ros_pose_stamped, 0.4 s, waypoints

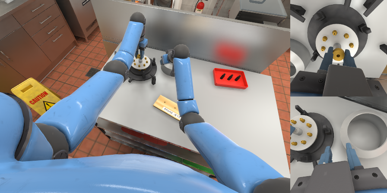R 711 13 1028, 54 28 -80, 45 -89 0, 38. L 730 184 1028, 0 0 -100, 26 97 0, 29. Base. Camera 97 12 1606, 50 11 -86, 21 -98 0
right_pose: {position: {x: 0.7113, y: 0.0128, z: 1.0285}, orientation: {x: -0.922, y: -0.221, z: -0.310, w: 0.075}}
right_gripper: {position: 0.0384}
left_pose: {position: {x: 0.7299, y: 0.1842, z: 1.0281}, orientation: {x: -0.131, y: -0.991, z: -0.002, w: 0.002}}
left_gripper: {position: 0.0289}
base: {forward: 0.0000, left: 0.0000, turn_left: 0.000}

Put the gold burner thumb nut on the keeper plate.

right_pose: {position: {x: 0.7097, y: 0.0045, z: 1.0267}, orientation: {x: -0.923, y: -0.215, z: -0.310, w: 0.073}}
left_pose: {position: {x: 0.7318, y: 0.1800, z: 1.0234}, orientation: {x: -0.120, y: -0.993, z: -0.003, w: -0.002}}
left_gripper: {position: 0.0198}
base: {forward: 0.0001, left: 0.0002, turn_left: 0.000}
